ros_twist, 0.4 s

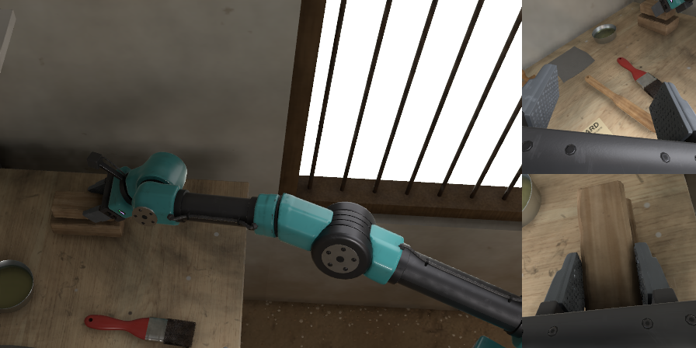R 968 17 965, 69 38 -62, 48 -88 -1, 50. L 533 235 1116, 98 -8 -19, -15 -90 -41, 94. Camera 283 572 2360, 26 -49 -83, -85 -53 5

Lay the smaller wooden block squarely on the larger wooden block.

right_twist: {linear: {x: 0.003, y: 0.000, z: -0.023}, angular: {x: 0.00, y: 0.00, z: 0.02}}
right_gripper: {position: 0.040}
left_twist: {linear: {x: 0.000, y: 0.000, z: 0.000}, angular: {x: 0.00, y: 0.00, z: 0.00}}
left_gripper: {position: 0.094}
